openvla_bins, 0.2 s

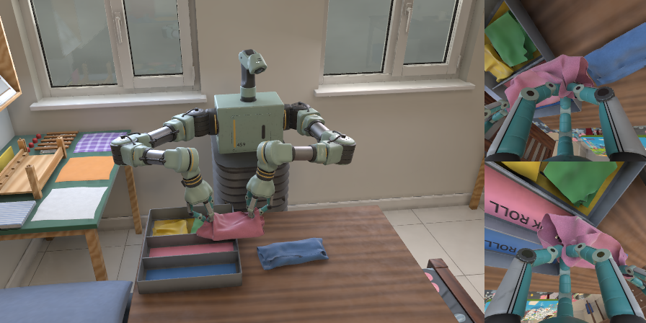R -118 194 1401, 26 84 48, 96 -27 -4, 3, tips 0 -11 144, 8 4 142, -8 4 143. L 38 180 1411, -23 87 43, 97 16 19, 3, tips 0 11 144, 7 -4 143, -8 -4 143. Base. Camera 973, -2 -88 -47

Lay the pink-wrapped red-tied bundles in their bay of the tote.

126 128 128 128 128 128 16 128 128 128 128 128 128 128 128 128 126 128 128 128 128 128 0 128 128 128 128 128 128 128 128 128 128 88 128
